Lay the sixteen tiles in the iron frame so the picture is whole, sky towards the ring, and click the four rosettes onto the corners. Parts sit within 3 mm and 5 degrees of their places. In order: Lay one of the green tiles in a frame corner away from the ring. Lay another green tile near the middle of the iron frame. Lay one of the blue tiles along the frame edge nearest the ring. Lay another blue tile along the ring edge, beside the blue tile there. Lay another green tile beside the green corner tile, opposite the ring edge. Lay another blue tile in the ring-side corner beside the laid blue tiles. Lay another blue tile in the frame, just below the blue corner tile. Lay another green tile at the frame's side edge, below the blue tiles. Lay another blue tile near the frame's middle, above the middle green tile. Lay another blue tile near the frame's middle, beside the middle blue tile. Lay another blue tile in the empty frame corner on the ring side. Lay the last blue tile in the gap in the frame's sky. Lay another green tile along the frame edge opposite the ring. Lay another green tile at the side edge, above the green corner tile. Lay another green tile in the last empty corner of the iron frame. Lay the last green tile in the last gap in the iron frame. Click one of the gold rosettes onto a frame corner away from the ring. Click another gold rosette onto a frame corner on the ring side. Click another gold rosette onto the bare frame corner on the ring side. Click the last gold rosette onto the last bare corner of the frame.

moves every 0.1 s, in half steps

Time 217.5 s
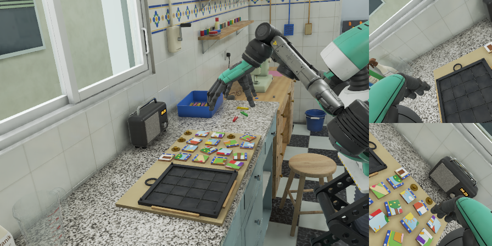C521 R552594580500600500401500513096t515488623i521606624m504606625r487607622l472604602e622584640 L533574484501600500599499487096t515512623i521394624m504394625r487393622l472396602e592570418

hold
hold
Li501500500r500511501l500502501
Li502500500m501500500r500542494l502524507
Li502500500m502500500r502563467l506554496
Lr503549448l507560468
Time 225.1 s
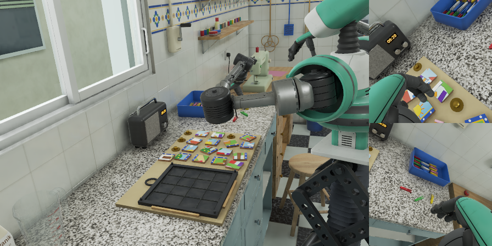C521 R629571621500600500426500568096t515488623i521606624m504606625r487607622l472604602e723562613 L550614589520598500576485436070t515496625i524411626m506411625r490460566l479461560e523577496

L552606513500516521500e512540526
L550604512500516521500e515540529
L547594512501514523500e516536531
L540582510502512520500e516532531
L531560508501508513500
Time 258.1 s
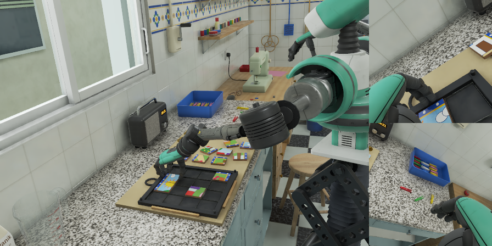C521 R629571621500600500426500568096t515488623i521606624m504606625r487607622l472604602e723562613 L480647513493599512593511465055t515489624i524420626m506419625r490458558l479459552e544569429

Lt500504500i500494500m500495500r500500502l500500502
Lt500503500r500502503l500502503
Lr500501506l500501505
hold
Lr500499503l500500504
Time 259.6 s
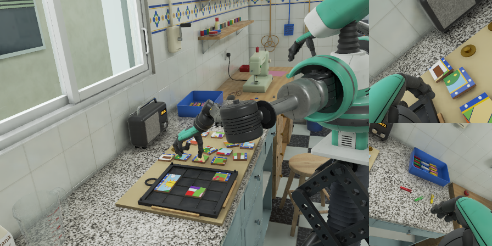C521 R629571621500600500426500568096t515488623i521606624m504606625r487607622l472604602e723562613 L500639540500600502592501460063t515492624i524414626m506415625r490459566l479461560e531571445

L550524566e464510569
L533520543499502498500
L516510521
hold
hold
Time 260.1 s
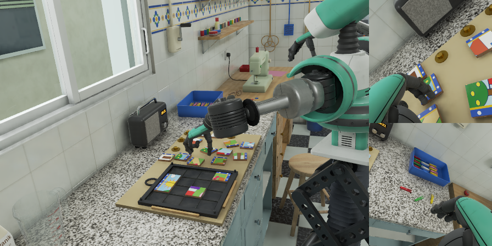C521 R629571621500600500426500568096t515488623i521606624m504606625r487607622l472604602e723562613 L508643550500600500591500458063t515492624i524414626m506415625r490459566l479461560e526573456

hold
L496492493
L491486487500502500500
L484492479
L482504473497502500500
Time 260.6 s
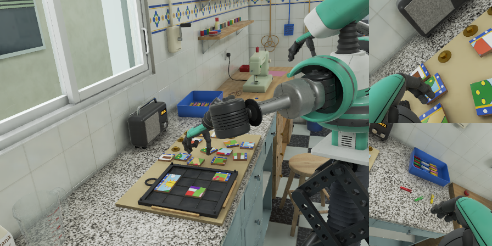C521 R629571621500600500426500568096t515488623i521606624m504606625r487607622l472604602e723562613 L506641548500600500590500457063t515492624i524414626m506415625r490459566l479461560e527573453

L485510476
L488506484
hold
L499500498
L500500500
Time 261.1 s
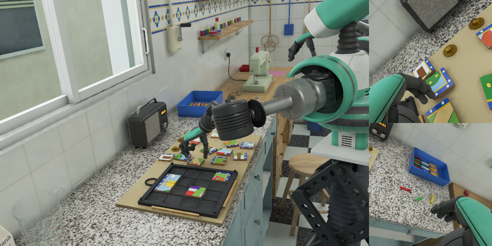C521 R629571621500600500426500568096t515488623i521606624m504606625r487607622l472604602e723562613 L503643544501600499590499457063t515492624i524414626m506415625r490459566l479461560e529572450

hold
L500502500
L500512500
L500522500503500500500
L500528500
L500526500
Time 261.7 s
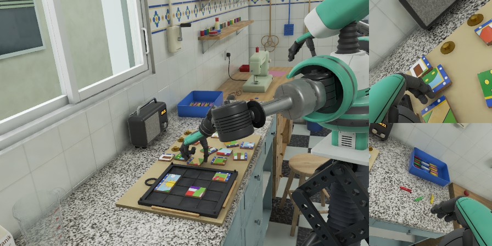C521 R629571621500600500426500568096t515488623i521606624m504606625r487607622l472604602e723562613 L503647544501600500590500457063t515492624i524414626m506415625r490459566l479461560e529574450

L500518500
L500512500
Li500499499
Lt500497500i500501499m500503500
L498502501t500495500i500504500m500505500
L496502501t500492500i500508500m500508500
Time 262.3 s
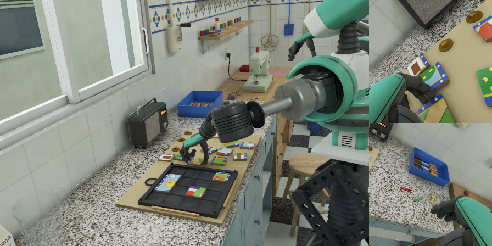C521 R629571621500600500426500568096t515488623i521606624m504606625r487607622l472604602e723562613 L503649544500600500590500457060t515491624i524416625m506416625r490459566l479461560e528574451

Lt500490500i500505500m500505500
Lt500495500i500505500m500505500
Lt500501500i499500500m500505500
Lt501500500m500501500
Lt500495500i500502500m500502500r500500499l500500499
L502502499t500491499i500504499m500502499r500500497l500500497
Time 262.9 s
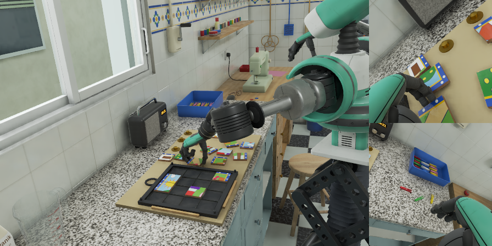C521 R629571621500600500426500568096t515488623i521606624m504606625r487607622l472604602e723562613 L503649544500600500590500457053t515488625i524421625m506420625r490459565l479461559e528574451

L500494500
L500482497500502500500i500504500m500504499r500500497l501500497
L500466494501510502500r500500497
L505458488501522502500t501493500r500500497l500500498
L507454478501540502500r500500497l500500498
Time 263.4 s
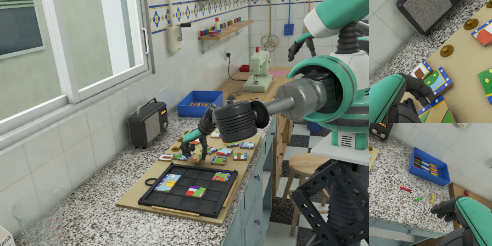C521 R629571621500600500426500568096t515488623i521606624m504606625r487607622l472604602e723562613 L503643543500600501585500447051t515487624i524421625m506421625r490460560l479461555e530573447

L512458468501556502500
L514474461501568502500r500499498l500499498
L514490458501574502500
L512498460501574502500
L511500461503572500500r499499499l500499499
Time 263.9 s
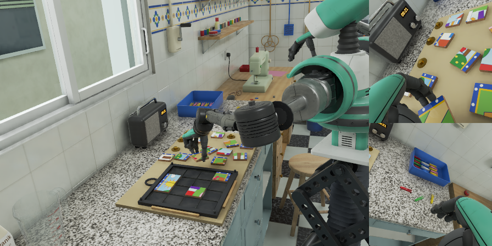C521 R629571621500600500426500568096t515488623i521606624m504606625r487607622l472604602e723562613 L507638533499600502540502408051t515487625i524421625m506421625r490459558l479460553e541569432

L512500463503570500500
L512500460503572500500
L514500458503574500500
L514500458502580499500
L515500457502584499500
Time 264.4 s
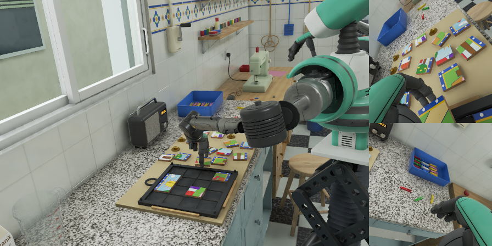C521 R629571621500600500426500568096t515488623i521606624m504606625r487607622l472604602e723562613 L510638524501600504483504402051t515487625i524421625m506421625r490458557l478459552e544569429

L517500456503588497500
L516500454503588497500
L516500454500588497500
L517502453500588497500
L517502453497588497500
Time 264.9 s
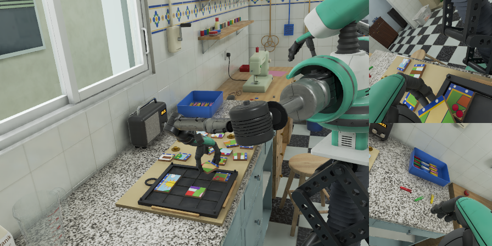C521 R629571621500600500426500568096t515488623i521606624m504606625r487607622l472604602e723562613 L514638511506600505415508447051t515487625i524421625m506421625r490458557l478459552e538570435

L516502454497588497500e471500534
L516506454497586497500e475496532
L516510454499586498500
L515520457496580498500
L512524463496570498500
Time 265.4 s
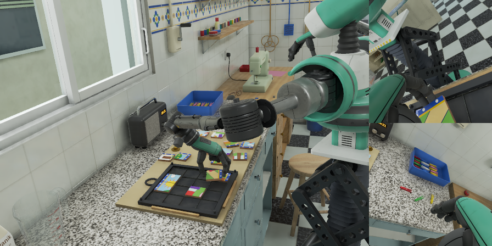C521 R629571621500600500426500568096t515488623i521606624m504606625r487607622l472604602e724562613 L518641500510600500402509517051t515487625i524421625m506421625r490458557l478459552e533570442

L509522471496550498500
L507516481497534500500
L502508490497518500500
hold
L500498500
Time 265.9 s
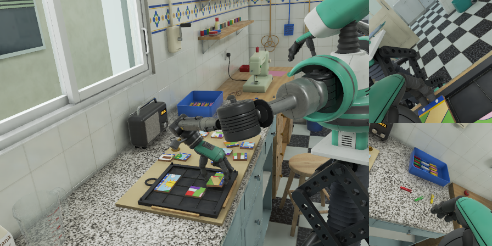C521 R629571621500600500426500568096t515488623i521606624m504606625r487607622l472604602e724562613 L519644496510599496408511537051t515487625i524421625m506421625r490458557l478459552e532571444

hold
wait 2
L502504499
L503510500
L503512500500498500500
L502510499
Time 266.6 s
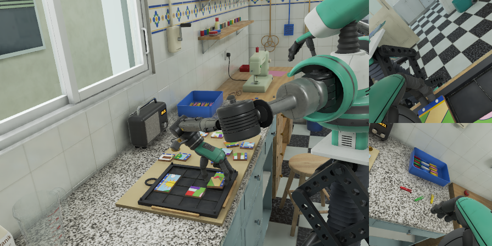C521 R629571621500600500426500568096t515488623i521606624m504606625r487607622l472604602e724562613 L520645496510599496408511537051t515487625i524421625m506421625r490458557l478459552e532571445

L500506500
L500504500
hold
Lt501494500i499503500m500502500
Lt500498500i500501500m500501500
Lt500501500i500499500m500499500
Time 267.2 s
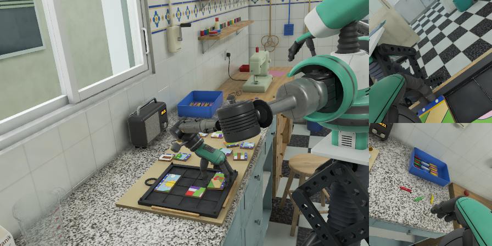C521 R629571621500600500426500568096t515488623i521606624m504606625r487607622l472604602e724562613 L520646496510599496407511536052t515487625i524421626m506420625r490458557l478459552e532572445

Lt500501500i500499500m500499500
Lt500502500i500498500m500498500
Lt500502500i500497500m500497500
L500500500t500504500i500495500m500495500r500501504l500501502
Ll501503503
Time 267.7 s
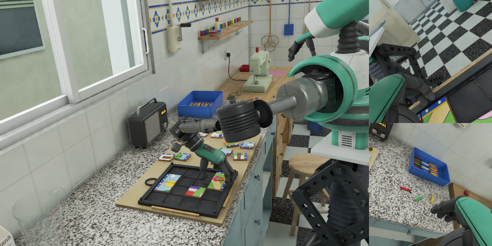C521 R629571621500600500426500568096t515488623i521606624m504606625r487607622l472604602e724562613 L520646496510599496407511536059t515491625i524417626m506416625r490459558l478459553e532572445

Lt500502500l501502505
Lr500500502
L500498500r500500502l500500503
L500490500r500500502
L498480501r500500502l500500502
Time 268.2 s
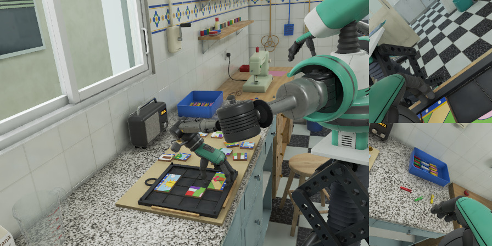C521 R629571621500600500426500568096t515488623i521606624m504606625r487607622l472604602e724562613 L520646496510599496407511536063t515493625i524415626m506414625r490459563l478461558e532572445

L493468514500490503500r500500502
L487462530501478504500
L472466554501462504500r500501501
L463478576501446504500
L451490596501432504500e474496547
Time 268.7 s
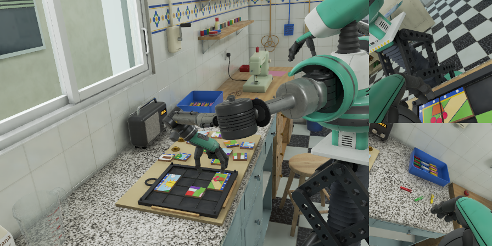C521 R629571621500600500426500568096t515488623i521606624m504606625r487607622l472604602e724562613 L515638507507600499401507512063t515493625i524415626m506414625r490460566l478461559e530571448

L446498609500422506500
L442498615500418506500
L443498617500416506500
L443500617500416506500
L444502615500418506500e487500543
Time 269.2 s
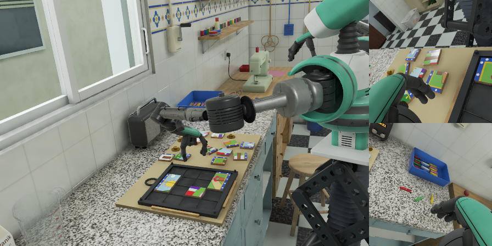C521 R629571621500600500426500568096t515488623i521606624m504606625r487607622l472604602e723562613 L500638535503600500417503444063t515493625i524415626m506414625r490460566l478461559e524571461

L448514604500424506500e489500542
L455524591498434504500e490502543
L466526567500452503500
L477520547500468503500
L487512522501482504500
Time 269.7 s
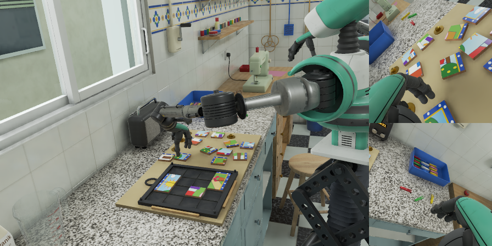C521 R629571621500600500426500568096t515488623i521606624m504606625r487607622l472604602e723562613 L490642555502600499452500412063t515493625i524415626m506414625r490460566l478461559e522572471

hold
hold
hold
L500512500502502499500
L498524501
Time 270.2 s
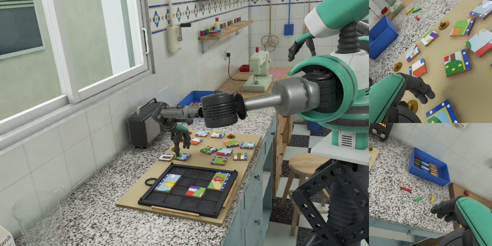C521 R629571621500600500426500568096t515488623i521606624m504606625r487607622l472604602e724562613 L489643557500600500457500410063t515493625i524415626m506414625r490460566l478461559e522573471

L500528500499502498500
L500524500
L500518500
L501512502
hold
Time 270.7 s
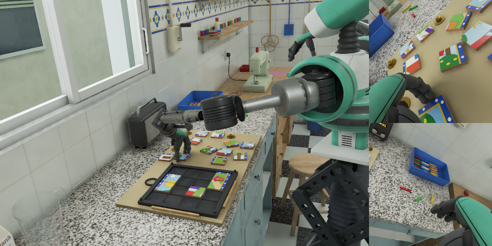C521 R629571621500600500426500568096t515488623i521606624m504606625r487607622l472604602e724562613 L489649557501600499456500410063t515493625i524415626m506414625r490460566l478461559e522575474

Lt500498500i500502500m500503500
Lt500492500i500508500m500508500
Lt500489500i500511500m500511500
Lt500490500i500505500m500505500
Lt500501500i500501500m499500500
Lt500496499i500502499m500502499
Lt501494499i500504499m500504499r500500497l501500497
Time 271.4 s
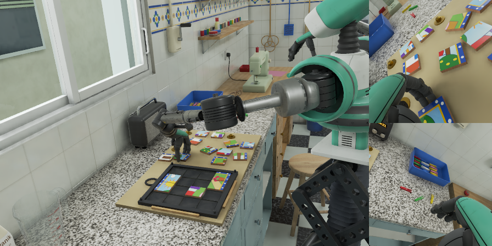C521 R629571621500600500426500568096t515488623i521606624m504606625r487607622l472604602e724562613 L489649557501600499456500410053t515489624i524421625m506421625r490460565l478461559e522575474

L499492498
L500482497t501492500m500504500r500500497
L496466493500490500500t500492500i499504500r500500497l501499497
L495458486500478500500
L491454471503462500500m500504499r500500497l500499498
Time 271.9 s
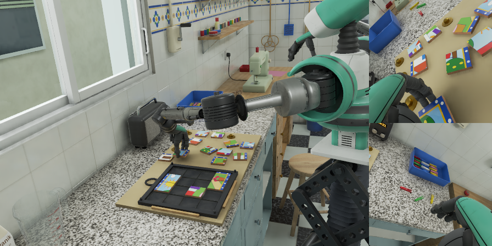C521 R629571621500600500426500568096t515488623i521606624m504606625r487607622l472604602e723562613 L489643555501600499465500406051t515488625i523422625m506422625r490460560l479460554e522573469

L489458457500448500500e517468426
L485472444500432500500r500499498l500499498
L484488439500424500500
L484500437502420499500
L481500439502418499500r500499499
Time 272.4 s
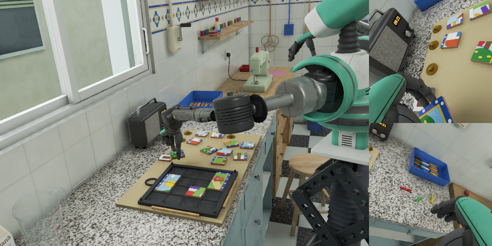C521 R629571621500600500426500568096t515488623i521606624m504606625r487607622l472604602e724562613 L485638542500600500520500402051t515488625i523422625m506422625r490459558l479459552e529568449

L481500439499418498500
L483500438499418498500
L483498438500418500500
L481498436500418500500
L480498438498418501500
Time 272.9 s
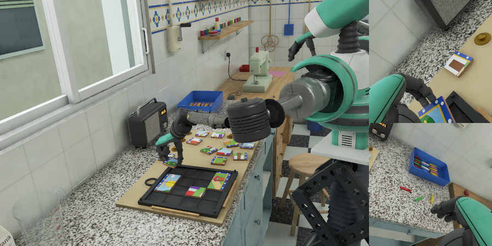C521 R629571621500600500426500568096t515488623i521606624m504606625r487607622l472604602e724562613 L480638525501600501584500445051t515488625i523422625m506422625r490459558l479459552e537569437

L480500438497416500500
L480500438499416498500
L480500438499418498500
L480500435497418500500
L480500435497418500500
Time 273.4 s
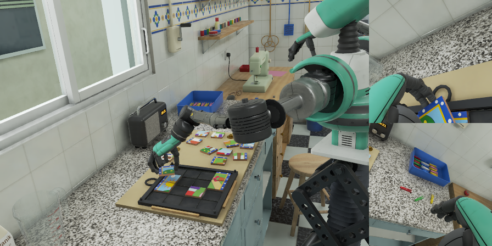C521 R629571621500600500426500568096t515488623i521606624m504606625r487607622l472604602e724562613 L475638509500600501599499515051t515488625i523422625m506422625r490459558l479459552e537569437

L481502436497416500500
L483502438499416498500
L481508436499418498500e477494531
L483514438497420497500e477492531
L482518444497426497500e478492533
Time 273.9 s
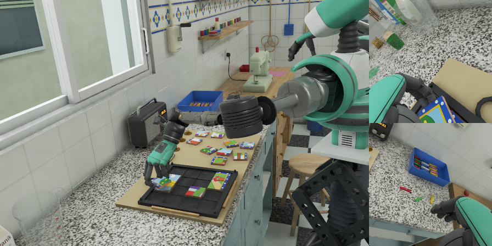C521 R629571621500600500426500568096t515488623i521606624m504606625r487607622l472604602e724562613 L470640493500600500565499576051t515488625i523422625m506422625r490459558l479459552e533568442

L486524451499436498500
L490518464497452500500
L494514476499468498500
L498504489500484500500
hold
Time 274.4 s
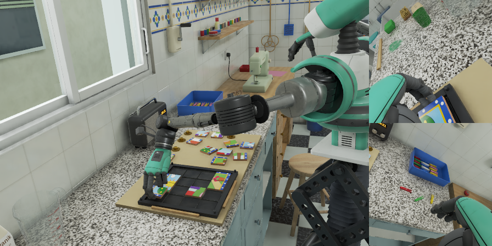C521 R629571621500600500426500568096t515488623i521606624m504606625r487607622l472604602e723562613 L468644486501600500538500593051t515488625i523422625m506422625r490459558l479459552e530568447

hold
hold
L499504498497498500500
L499506496t499492499i500504500r500499500
L499508496
L500506497
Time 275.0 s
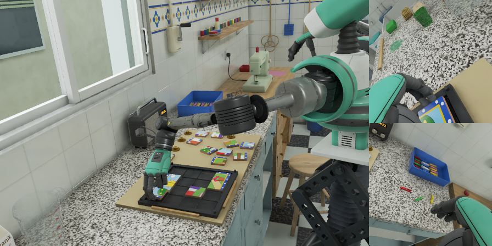C521 R629571621500600500426500568096t515488623i521606624m504606625r487607622l472604602e723562613 L468645485501600499537501593051t514488624i524422626m506422625r490458558l479459552e530568448

L500504500
L500502500
hold
Lt501494500i500502500
L500500500t500498500i500501500m500501500
